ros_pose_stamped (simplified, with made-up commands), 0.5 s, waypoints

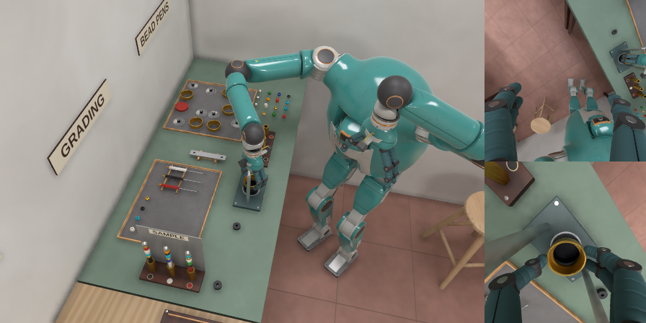R 489 -150 72, 0 0 -100, 2 100 0, 52, tips 0 -34 145, 12 35 147, -12 35 147. L 431 218 444, 0 0 -100, 0 -100 0, 126, tips 0 75 145, 12 -74 147, -12 -74 147. Base. Camera 1127 515 1222, -44 -49 -75, -76 65 2
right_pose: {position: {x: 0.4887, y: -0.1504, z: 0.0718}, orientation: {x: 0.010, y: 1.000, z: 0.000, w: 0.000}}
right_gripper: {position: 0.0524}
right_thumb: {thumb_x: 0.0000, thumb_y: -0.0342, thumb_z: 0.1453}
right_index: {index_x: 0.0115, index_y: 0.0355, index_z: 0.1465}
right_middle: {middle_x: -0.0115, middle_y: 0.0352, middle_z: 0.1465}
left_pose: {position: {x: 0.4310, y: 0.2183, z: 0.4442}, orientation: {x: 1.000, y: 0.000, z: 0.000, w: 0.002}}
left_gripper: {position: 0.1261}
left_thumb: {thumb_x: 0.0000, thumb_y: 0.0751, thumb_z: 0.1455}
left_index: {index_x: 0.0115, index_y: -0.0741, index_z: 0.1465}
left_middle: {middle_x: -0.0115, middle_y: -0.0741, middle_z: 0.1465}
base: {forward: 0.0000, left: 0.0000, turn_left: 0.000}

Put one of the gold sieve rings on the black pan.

right_pose: {position: {x: 0.4889, y: -0.1506, z: 0.0542}, orientation: {x: 0.010, y: 1.000, z: 0.000, w: 0.000}}
right_gripper: {position: 0.0423}
right_thumb: {thumb_x: 0.0000, thumb_y: -0.0312, thumb_z: 0.1453}
right_index: {index_x: 0.0115, index_y: 0.0325, index_z: 0.1465}
right_middle: {middle_x: -0.0115, middle_y: 0.0322, middle_z: 0.1465}
left_pose: {position: {x: 0.4310, y: 0.2180, z: 0.4441}, orientation: {x: 1.000, y: 0.000, z: 0.000, w: 0.002}}
